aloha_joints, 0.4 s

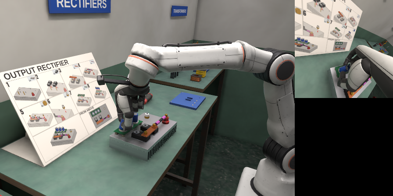R joints -44 18 76 -70 104 59, 575 307 75, 1 0 -100, 71 -71 0, 15, tips 24 41 154, 25 91 157, 9 64 90, -14 61 80, -32 59 73. Torso joints 256. Base. Camera 155 950 476, 43 -83 -36, -88 -48 6
[-0.761, 0.309, 1.320, -1.221, 1.820, 1.022, 0.11, 0.024, 0.041, 0.154, 0.025, 0.091, 0.157, 0.009, 0.064, 0.090, -0.014, 0.061, 0.080, -0.032, 0.059, 0.073, 0.256, 0.000, 0.000, 0.000]

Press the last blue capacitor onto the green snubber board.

[-0.762, 0.308, 1.299, -1.232, 1.844, 0.998, 0.11, 0.024, 0.041, 0.154, 0.024, 0.092, 0.157, 0.009, 0.063, 0.097, -0.015, 0.058, 0.087, -0.032, 0.059, 0.076, 0.256, 0.000, 0.000, -0.001]
